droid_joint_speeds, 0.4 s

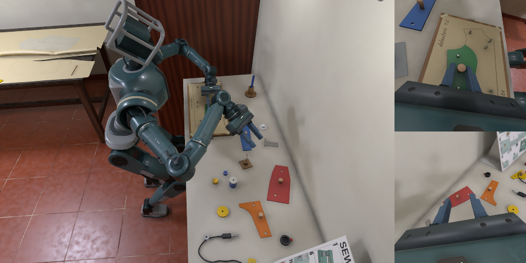R joints 79 60 -61 118 -143 109 78, 511 -372 231, 60 -54 -59, -66 -75 1, 44. L joints 67 56 -82 117 -76 47 -45, 383 68 34, -2 -74 -68, -100 4 -1, 25. Torso joints 257. Base. Camera 277 -1022 979, 1 69 -72, 100 -6 -5

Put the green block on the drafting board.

[0.10, -0.05, -0.23, -0.14, -0.01, -0.04, 0.16, 0.60, 0.13, 0.02, -0.05, 0.04, 0.07, 0.01, 0.04, 0.77, -0.001, 0.000, 0.000, 0.000]
